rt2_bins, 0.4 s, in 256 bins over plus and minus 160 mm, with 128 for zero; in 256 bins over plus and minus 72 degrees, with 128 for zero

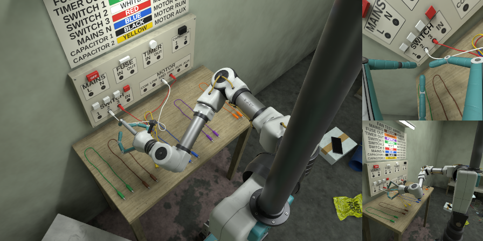R 633 44 134, 96 8 -28, -26 -21 -94, 34, tips 0 -23 168, 21 12 168, -20 11 168. Base. Camera -17 295 1036, 44 -41 -80, -66 -75 1

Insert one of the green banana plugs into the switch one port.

0 76 155 128 159 183 133 207 128 128 128 128 128 128 128 128 128 128 128 128
